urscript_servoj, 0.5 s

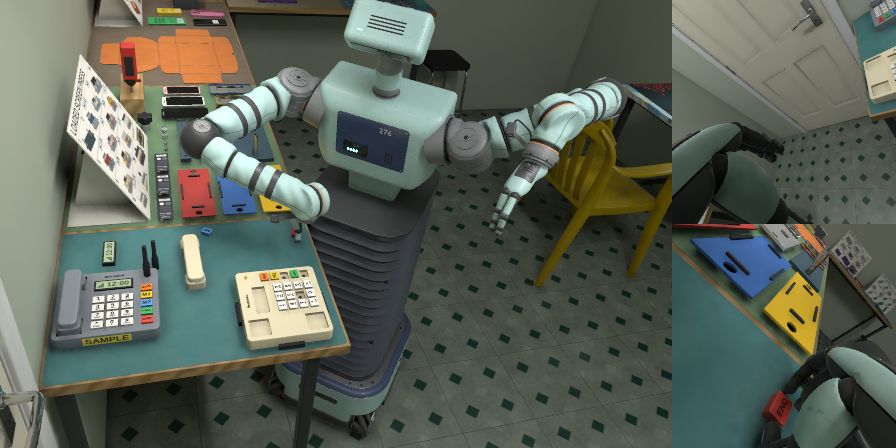R joints 88 41 -87 119 -106 113 27, 284 -108 2, 0 0 -100, -86 -51 0, 20, tips 14 17 90, 14 62 92, 5 37 62. L joints 62 134 -31 123 144 -68 31, 378 361 313, 0 0 -100, -98 19 0, 81, tips 13 10 103, 18 -89 104, 3 -90 105. Torso joints 207. Base. Camera 1333 341 933, -75 -25 -61, -39 91 11
servoj([1.5325, 0.7069, -1.5252, 2.0742, -1.8424, 1.9650, 0.4749]) # right
rq_move(192) # right
set_thumb([0.014, 0.017, 0.090]) # right
set_index([0.014, 0.062, 0.092]) # right
set_middle([0.005, 0.037, 0.062]) # right
servoj([1.0808, 2.3383, -0.5425, 2.1415, 2.5132, -1.1954, 0.5492]) # left
rq_move(0) # left
set_thumb([0.013, 0.010, 0.103]) # left
set_index([0.018, -0.089, 0.104]) # left
set_middle([0.003, -0.090, 0.105]) # left
set_torso([0.207])
set_base([0.000, 0.000, 0.0000])

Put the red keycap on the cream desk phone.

servoj([1.5330, 0.7076, -1.5258, 2.0727, -1.8428, 1.9647, 0.4726]) # right
rq_move(223) # right
set_thumb([0.014, 0.022, 0.090]) # right
set_index([0.015, 0.052, 0.092]) # right
set_middle([0.005, 0.037, 0.063]) # right
set_base([0.000, 0.000, 0.0002])
